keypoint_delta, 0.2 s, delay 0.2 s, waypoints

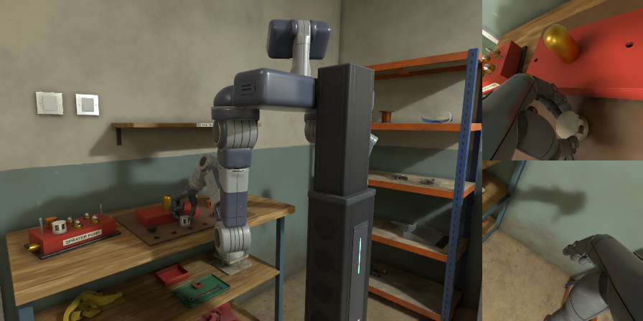R 532 285 1444, 0 100 0, -67 0 74, 96, tips 15 -12 123, 21 106 124, 4 106 125, -13 107 122, -28 104 102. L -217 355 1043, 0 100 0, 97 0 -23, 32, tips 15 -22 125, 24 -69 126, 6 -68 126, -10 -40 65, -22 -40 58. Base. Camera 398, 0 13 99, 100 0 0

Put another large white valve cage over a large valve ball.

R499499499501501501501501501 L499498499486501504515501497t501492498i499504499m500506499r500500497l501499497 B500500500
